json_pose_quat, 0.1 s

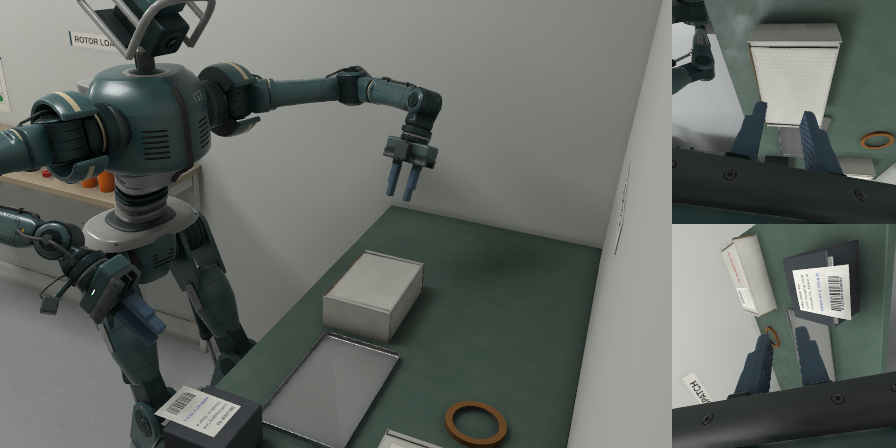R 501 -355 1002, 79 21 -57, -56 -13 -82, 24. L 515 303 1038, 0 -37 -93, 100 1 0, 34. Base. Camera 1232 -808 1592, -57 70 -44, 77 64 3
{"right": {"position": [0.501, -0.355, 1.002], "rotation": [0.368, -0.700, 0.545, -0.279], "gripper": 0.024}, "left": {"position": [0.515, 0.303, 1.038], "rotation": [0.131, 0.691, 0.699, -0.133], "gripper": 0.034}, "base": [0.000, 0.000, 0.000]}

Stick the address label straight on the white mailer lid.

{"right": {"position": [0.501, -0.355, 0.982]}, "left": {"position": [0.515, 0.303, 1.019], "rotation": [0.132, 0.691, 0.699, -0.133]}}
